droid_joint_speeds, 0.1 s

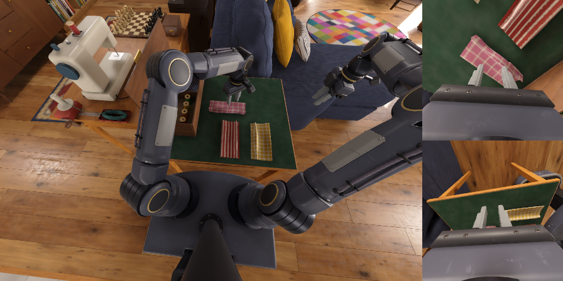R joints 24 29 3 67 -10 79 -106, 508 -413 176, 2 19 -98, -100 7 0, 26. L joints -24 61 10 61 -28 71 78, 550 -56 83, 0 1 -100, -58 82 1, 41. Torso joints 403. Base. Head 6 64. Camera 35 4 655, 43 4 -90, 10 -99 0

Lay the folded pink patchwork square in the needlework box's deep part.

[0.16, 0.04, 0.00, -0.21, 0.09, 0.17, -0.18, 0.77, -0.07, 0.21, 0.11, -0.25, -0.10, 0.10, -0.57, 0.63, 0.000, 0.000, 0.000, 0.00, 0.00, 0.00]
